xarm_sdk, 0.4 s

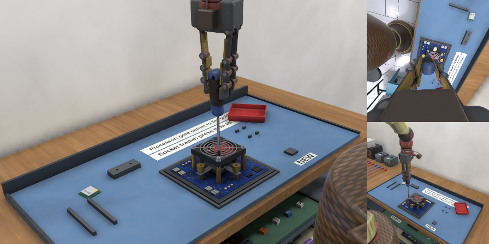R 423 163 263, 0 0 -100, 87 49 0, 31. Camera -304 622 596, 80 -41 -43, -48 -88 -4
arm.set_servo_cartesian([422.5, 162.9, 262.8, 179.8, 0.1, 119.0])
arm.set_gripper_position(198)

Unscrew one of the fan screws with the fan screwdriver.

arm.set_servo_cartesian([423.1, 162.4, 256.3, 179.9, -0.2, 103.2])
arm.set_gripper_position(139)
